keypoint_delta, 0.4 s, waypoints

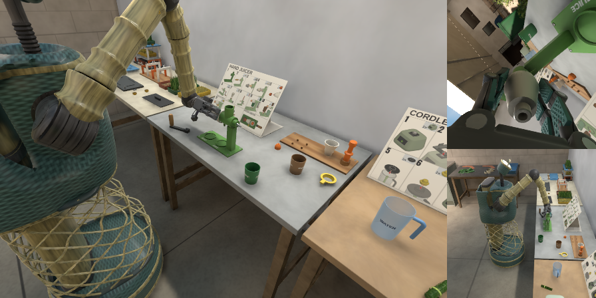R 0 436 901, 68 2 -74, 62 53 58, 56. Base. Camera 586, 2 56 83, 100 -3 0

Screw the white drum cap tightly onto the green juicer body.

R500501502497551498502446498 B500500500
